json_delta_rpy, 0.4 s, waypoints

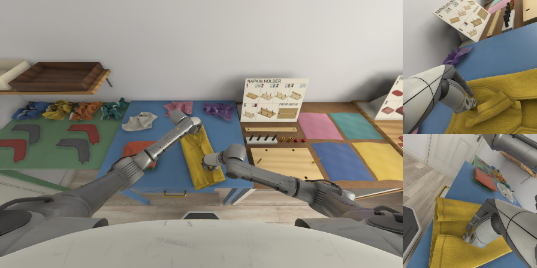R 409 -42 800, 0 0 -100, 25 97 0, 0, tips 17 38 134, 17 62 136, 7 47 80, -11 43 72. L 664 30 809, 0 1 -100, -71 70 0, 0, tips 17 -39 134, 17 -63 136, 7 -47 80, -11 -43 72. Base. Head 0 54. Camera 128 -1 1529, 58 0 -81, 0 -100 0

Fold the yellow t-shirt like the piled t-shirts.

{"right": {"position": {"x": -0.1, "y": 0.1, "z": -4.8}, "thumb": {"thumb_x": 0.0, "thumb_y": -0.1, "thumb_z": 1.0}, "index": {"index_x": 0.2, "index_y": -0.3, "index_z": -0.7}, "middle": {"middle_x": 0.0, "middle_y": 0.0, "middle_z": 0.1}, "ring": {"ring_x": 0.0, "ring_y": 0.1, "ring_z": -0.7}}, "left": {"position": {"x": -0.1, "y": 0.2, "z": -7.7}, "thumb": {"thumb_x": 0.3, "thumb_y": 0.3, "thumb_z": 0.1}, "index": {"index_x": -0.1, "index_y": -0.3, "index_z": 0.1}, "middle": {"middle_x": -0.1, "middle_y": -0.2, "middle_z": -0.8}, "ring": {"ring_x": 0.0, "ring_y": 0.0, "ring_z": 0.1}}}
